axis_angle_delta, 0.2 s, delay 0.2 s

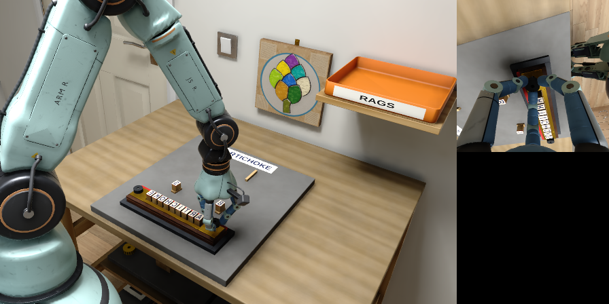R 229 -271 84, 0 0 -100, -43 90 0, 19, tips 0 -17 146, 15 9 146, -16 9 146. Base. Camera -491 -450 739, 83 18 -53, 23 -97 4

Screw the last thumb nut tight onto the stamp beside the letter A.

position: 0.0 0.0 -0.8; rotation: -0.67 -0.68 -0.30 0.1; gripper: 0.5; thumb: 0.0 1.2 -0.6; index: -1.3 -0.9 -0.8; middle: 1.3 -1.0 -0.7
base: 0.0 0.0 0.0
